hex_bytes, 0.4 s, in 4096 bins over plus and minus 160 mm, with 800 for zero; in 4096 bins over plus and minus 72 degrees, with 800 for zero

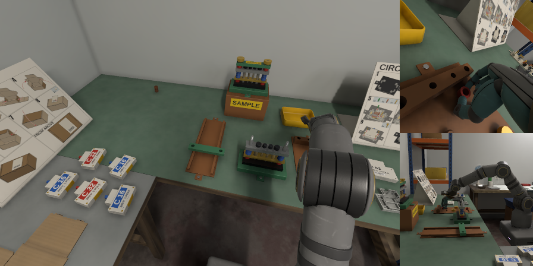R 452 540 467, -2 98 19, 99 0 11, 8, tips 14 24 90, 15 52 91, 6 37 56. Base. Camera 1345, 0 69 73, 100 0 0

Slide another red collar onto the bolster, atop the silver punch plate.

8786C958681F80075FFFF8008008008008008008008017EE800800800
